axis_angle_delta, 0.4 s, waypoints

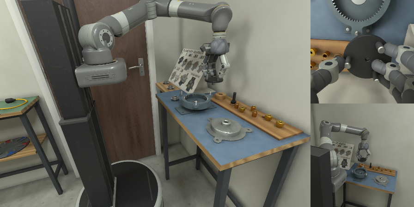R 634 -30 163, 1 0 -100, -11 99 -1, 44, tips 0 -41 175, 30 43 178, 0 26 176, -30 42 178. Camera 176 -758 372, 15 90 -41, 98 -19 -7

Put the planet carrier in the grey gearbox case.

position: -9.3 -3.1 -0.6; rotation: -0.04 1.00 -0.08 0.4; gripper: 2.9; thumb: 0.0 2.3 -0.6; index: 0.0 -1.8 -0.3; middle: 0.0 0.0 0.0; ring: 0.0 -1.7 -0.3
